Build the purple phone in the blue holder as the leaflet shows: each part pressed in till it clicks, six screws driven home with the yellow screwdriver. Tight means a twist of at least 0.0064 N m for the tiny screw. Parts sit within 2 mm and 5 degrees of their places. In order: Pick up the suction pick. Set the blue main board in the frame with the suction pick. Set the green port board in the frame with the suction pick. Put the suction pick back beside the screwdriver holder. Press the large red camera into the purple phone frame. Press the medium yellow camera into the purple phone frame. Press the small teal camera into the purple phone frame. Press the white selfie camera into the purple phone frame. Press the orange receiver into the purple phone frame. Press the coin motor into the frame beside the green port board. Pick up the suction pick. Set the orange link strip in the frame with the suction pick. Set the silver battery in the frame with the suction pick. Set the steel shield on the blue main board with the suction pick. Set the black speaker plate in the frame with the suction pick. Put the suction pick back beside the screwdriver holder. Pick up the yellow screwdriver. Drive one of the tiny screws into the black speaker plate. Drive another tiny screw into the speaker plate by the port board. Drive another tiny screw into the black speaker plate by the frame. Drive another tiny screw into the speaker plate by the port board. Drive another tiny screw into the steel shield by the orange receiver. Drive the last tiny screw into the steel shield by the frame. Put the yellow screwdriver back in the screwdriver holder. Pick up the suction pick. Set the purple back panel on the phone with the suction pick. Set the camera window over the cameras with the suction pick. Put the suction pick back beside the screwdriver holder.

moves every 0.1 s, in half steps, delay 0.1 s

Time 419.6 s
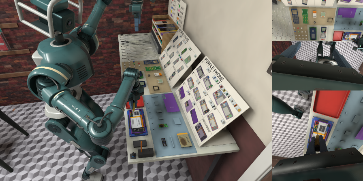C541 R491674416500600500588500547013e464632347 L499597507500600499489499401110e448567557

R500502500500572500500e500500500
R500496500500520502500
R500496500500458502500
R500496500500410500500
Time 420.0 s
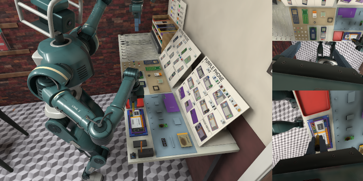C541 R491673416499600500598501521013e464632347 L499597507500600499489499401110e448567557

R500498500500390500500
R500498500500386500500
R500500500500384500500
R498500500502384500500
